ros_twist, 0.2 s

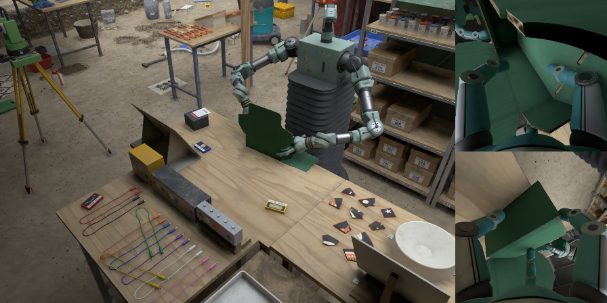R 488 -101 851, -2 57 -82, -46 72 51, 97, tips 0 -56 146, 50 27 147, -50 28 147. L 523 95 825, 40 -82 -41, -54 16 -83, 81, tips 0 37 146, 42 -24 146, -53 -27 147. Base. Camera 1852 1063 2030, -55 -58 -60, -70 71 -4

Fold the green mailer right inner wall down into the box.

right_twist: {linear: {x: -0.002, y: 0.010, z: -0.024}, angular: {x: -0.37, y: 0.37, z: 0.04}}
right_gripper: {position: 0.082}
right_thumb: {thumb_x: 0.000, thumb_y: 0.000, thumb_z: 0.000}
right_index: {index_x: -0.005, index_y: 0.001, index_z: -0.001}
right_middle: {middle_x: 0.002, middle_y: 0.005, middle_z: -0.001}
left_twist: {linear: {x: 0.000, y: 0.000, z: 0.000}, angular: {x: 0.00, y: 0.00, z: 0.00}}
left_gripper: {position: 0.083}
left_thumb: {thumb_x: 0.000, thumb_y: 0.000, thumb_z: 0.000}
left_index: {index_x: 0.000, index_y: 0.000, index_z: 0.000}
left_middle: {middle_x: 0.000, middle_y: 0.000, middle_z: 0.000}
cmd_vel: {linear: {x: 0.000, y: 0.000}, angular: {z: 0.00}}
